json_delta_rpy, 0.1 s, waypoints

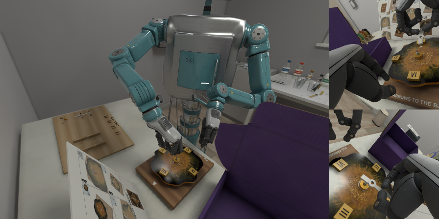R 570 -43 896, -2 2 -100, 43 90 1, 0, tips 18 35 106, 19 56 108, 7 44 65. L 469 68 883, 29 -21 -93, -94 -22 -25, 5, tips 15 -32 125, 15 -61 125, 6 -43 74. Base. Camera 953 16 1288, -85 -18 -50, -24 97 5

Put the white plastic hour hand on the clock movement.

{"right": {"position": {"x": 7.4, "y": 15.1, "z": -10.9}, "rotation": {"roll": 0.1, "pitch": -0.3, "yaw": 0.1}, "grip": 0.01, "thumb": {"thumb_x": 0.7, "thumb_y": 2.6, "thumb_z": -1.4}, "index": {"index_x": 0.5, "index_y": -3.4, "index_z": -1.8}, "middle": {"middle_x": 0.0, "middle_y": 0.0, "middle_z": -0.1}}, "left": {"position": {"x": -0.8, "y": 0.5, "z": 1.0}, "rotation": {"roll": -0.5, "pitch": 0.4, "yaw": 0.6}, "grip": 0.06, "thumb": {"thumb_x": 0.0, "thumb_y": -0.8, "thumb_z": 0.0}, "index": {"index_x": -0.1, "index_y": 0.0, "index_z": 0.0}, "middle": {"middle_x": 0.0, "middle_y": 0.1, "middle_z": 0.0}}, "base": {"forward": 0.0, "left": 0.4, "turn_left": 0.1}}
